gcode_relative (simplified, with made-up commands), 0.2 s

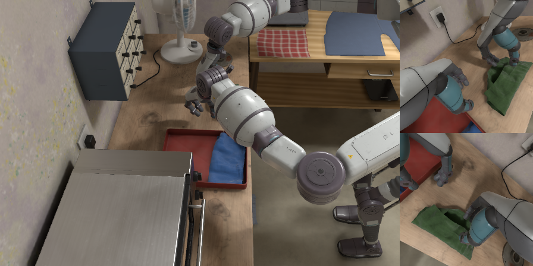R 767 -151 893, -45 -3 -89, 89 5 -45, 42, tips 21 27 154, 30 89 155, 6 89 154. L 803 12 905, -25 -9 -96, -85 50 17, 45, tips 21 -26 153, 30 -91 155, 6 -91 155. Base. Camera 700 984 1855, 9 -67 -74, -100 -9 -4

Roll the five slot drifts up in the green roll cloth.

T1 G91 G1 X-6.3 Y6.6 Z-9.2 A-0.4 B2.0 C0.0 S42.1
T2 G91 G1 X2.2 Y3.8 Z0.4 A0.4 B-0.9 C-3.9 S44.6
